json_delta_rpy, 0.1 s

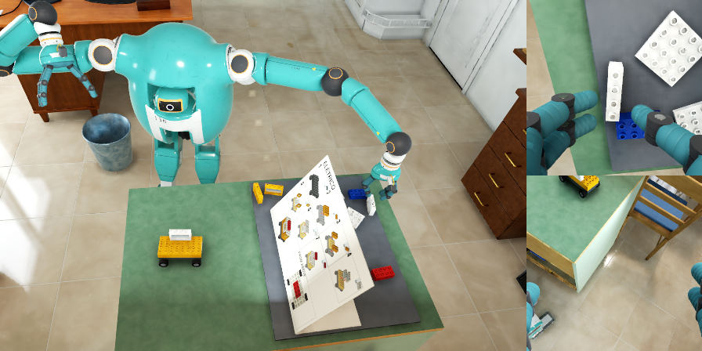R 306 -260 1193, 57 29 -77, 68 -69 25, 126, tips 0 -75 146, 12 74 147, -12 74 147. L 374 724 946, 1 0 -100, 2 -100 0, 29, tips 0 24 145, 12 -22 147, -12 -23 147. Base. Camera 1227 301 1964, -66 3 -75, -4 100 8

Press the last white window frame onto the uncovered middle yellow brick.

{}
